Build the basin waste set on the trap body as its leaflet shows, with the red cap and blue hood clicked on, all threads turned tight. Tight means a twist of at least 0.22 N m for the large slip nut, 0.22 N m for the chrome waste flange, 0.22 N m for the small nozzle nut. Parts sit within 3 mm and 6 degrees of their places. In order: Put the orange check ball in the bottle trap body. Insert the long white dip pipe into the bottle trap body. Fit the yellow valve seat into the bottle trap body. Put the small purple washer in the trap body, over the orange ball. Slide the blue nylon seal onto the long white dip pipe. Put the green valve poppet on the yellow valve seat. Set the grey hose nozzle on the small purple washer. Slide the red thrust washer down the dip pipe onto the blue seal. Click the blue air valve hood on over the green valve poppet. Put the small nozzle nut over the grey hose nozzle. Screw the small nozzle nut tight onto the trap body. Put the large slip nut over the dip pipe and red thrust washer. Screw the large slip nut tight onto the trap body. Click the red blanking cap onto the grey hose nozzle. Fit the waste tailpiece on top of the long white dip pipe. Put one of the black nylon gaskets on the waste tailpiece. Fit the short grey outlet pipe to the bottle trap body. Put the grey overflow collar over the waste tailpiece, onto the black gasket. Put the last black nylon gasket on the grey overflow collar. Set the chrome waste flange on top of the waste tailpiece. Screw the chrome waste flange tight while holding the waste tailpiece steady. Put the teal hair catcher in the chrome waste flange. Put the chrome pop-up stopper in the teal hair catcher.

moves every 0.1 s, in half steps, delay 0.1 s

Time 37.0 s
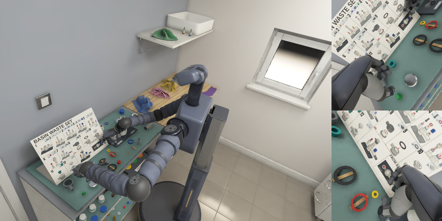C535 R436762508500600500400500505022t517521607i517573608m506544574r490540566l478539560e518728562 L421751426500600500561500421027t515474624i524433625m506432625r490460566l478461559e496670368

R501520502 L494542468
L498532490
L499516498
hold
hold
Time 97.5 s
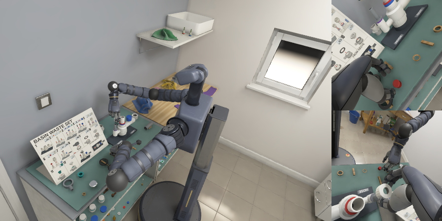C535 R444725534501600501528500404031t516524624i524570626m506570625r490542556l478542551e504693582 L458761483500600500560500420039t515480624i524426625m506426626r490460566l479461559e473686387

R494526501e497496499
Rt501514496i498491497m500494498
Rt501512497i498492498m500495499
hold
R500502500
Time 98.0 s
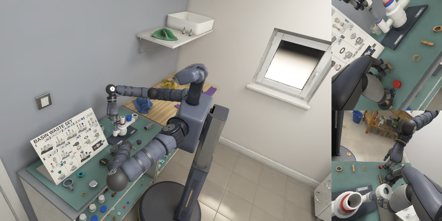C535 R443728534500600501530501405032t515523624i524570625m506570625r490542556l478542551e504692582 L459761483500600500560500420039t515480624i524426625m506426626r490460566l479461559e473686387

R500506500
R500512500
R500516500
R502518499
R502524499
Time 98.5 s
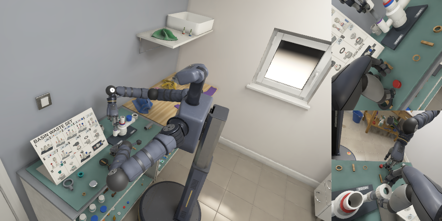C535 R443732534500600501530500404032t515523624i523570626m506570625r490542556l478542551e504694582 L459761483500600500560500420039t515480624i524426625m506426626r490460566l479461559e473686387

R500528500
R500524500
R500516500
R500508500
hold
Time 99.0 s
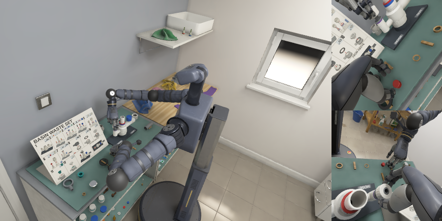C535 R443737534500600501530500404032t515523624i523570626m506570625r490542556l478542551e505696581 L459761483500600500560500420039t515480624i524426625m506426626r490460566l479461559e473686387

hold
R501510502
R501522502
R500526500t500512497
R500524500
